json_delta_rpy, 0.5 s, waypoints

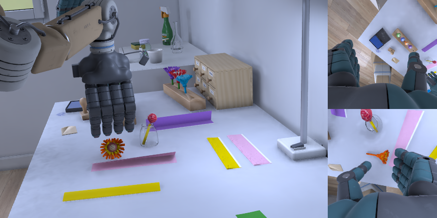R 342 -418 106, 4 7 -100, -59 -80 -8, 67, tips 0 -48 180, 43 45 184, 14 45 184, -14 45 184, -43 45 184. L 680 -6 320, 0 0 -100, 0 -100 0, 156, tips 0 97 180, 43 -93 183, 14 -93 183, -14 -93 183, -43 -93 183. Camera -381 -1169 428, 75 59 -29, 60 -80 -8

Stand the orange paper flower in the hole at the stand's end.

{"right": {"position": {"x": 0.0, "y": -0.6, "z": -3.0}, "rotation": {"roll": -0.3, "pitch": -0.2, "yaw": 0.0}, "thumb": {"thumb_x": 0.0, "thumb_y": -0.6, "thumb_z": 0.1}}, "left": {"position": {"x": -0.2, "y": 0.2, "z": 0.1}}}
